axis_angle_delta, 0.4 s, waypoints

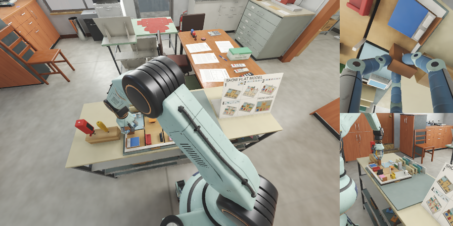R 408 388 111, -1 2 -100, 1 100 2, 23, tips 0 -18 145, 17 10 146, -18 10 146. Base. Camera 39 198 774, 55 -9 -83, -17 -99 0

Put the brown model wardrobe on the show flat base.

position: 0.0 -0.1 -1.0; rotation: -0.80 -0.60 0.01 0.6; gripper: 0.8; thumb: 0.0 0.4 -0.2; index: -1.0 -0.3 -0.4; middle: 1.1 -0.3 -0.4
base: 0.0 0.0 0.0
